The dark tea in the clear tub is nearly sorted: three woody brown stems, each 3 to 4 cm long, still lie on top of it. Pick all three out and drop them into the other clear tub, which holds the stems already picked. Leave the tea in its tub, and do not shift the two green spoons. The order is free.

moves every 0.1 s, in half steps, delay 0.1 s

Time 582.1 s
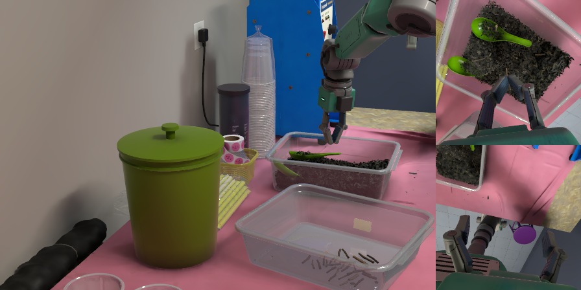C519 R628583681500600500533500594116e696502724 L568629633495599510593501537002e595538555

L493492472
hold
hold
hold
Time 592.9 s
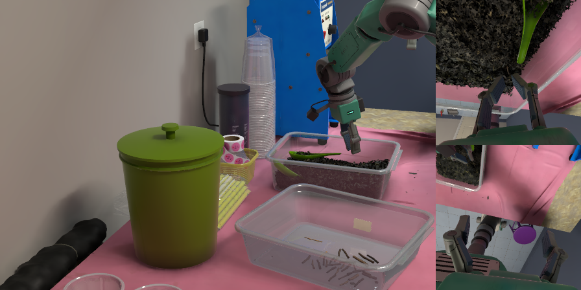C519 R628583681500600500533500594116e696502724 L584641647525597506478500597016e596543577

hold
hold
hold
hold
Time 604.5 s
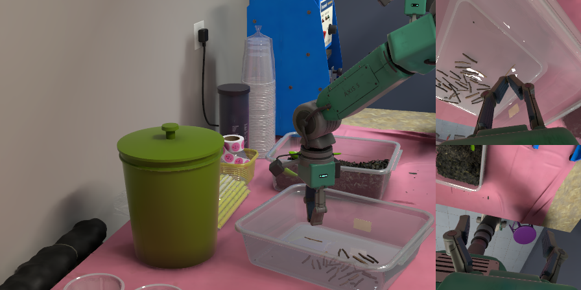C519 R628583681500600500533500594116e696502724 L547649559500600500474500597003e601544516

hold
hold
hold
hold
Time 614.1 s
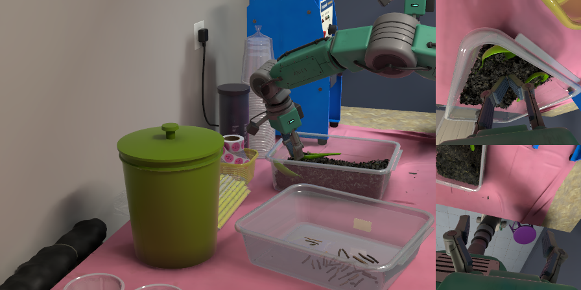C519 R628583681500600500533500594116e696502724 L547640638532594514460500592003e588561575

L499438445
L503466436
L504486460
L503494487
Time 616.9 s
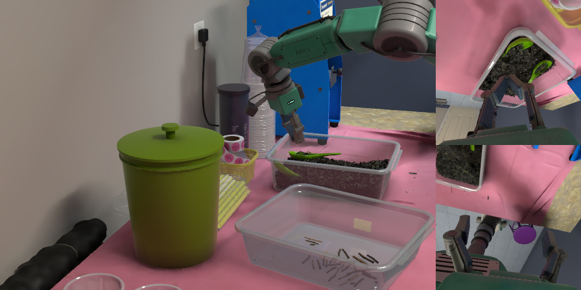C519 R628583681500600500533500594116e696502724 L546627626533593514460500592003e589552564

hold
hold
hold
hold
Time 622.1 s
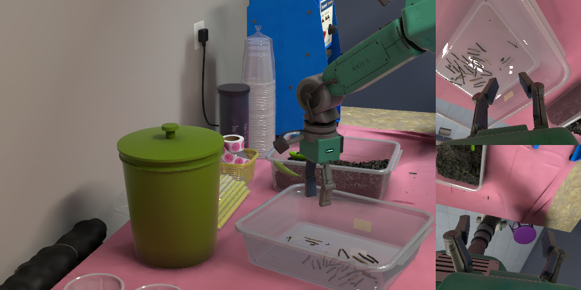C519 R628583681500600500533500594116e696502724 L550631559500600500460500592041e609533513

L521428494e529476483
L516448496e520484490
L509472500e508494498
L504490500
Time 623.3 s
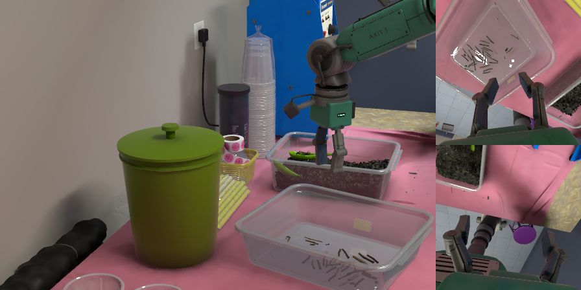C519 R628583681500600500533500594116e696502724 L553618557500600500460500592041e615529510

hold
hold
hold
hold
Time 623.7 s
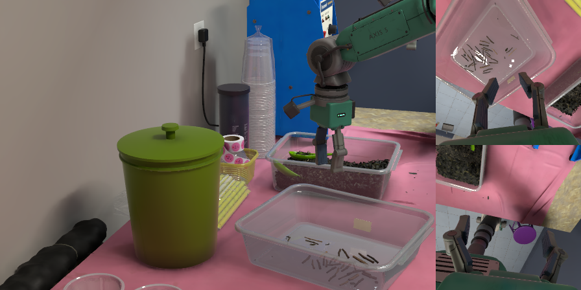C519 R628583681500600500533500594116e696502724 L553618557500600500460500592041e615529510

hold
hold
hold
hold
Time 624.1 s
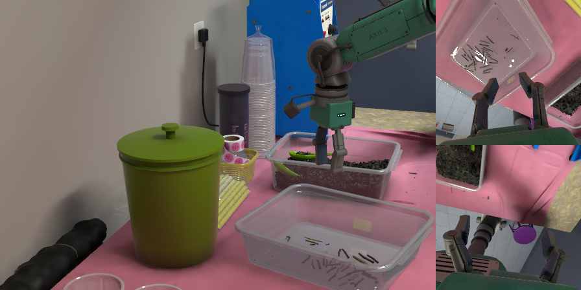C519 R628583681500600500533500594116e696502724 L553618557500600500460500592041e615529510

done
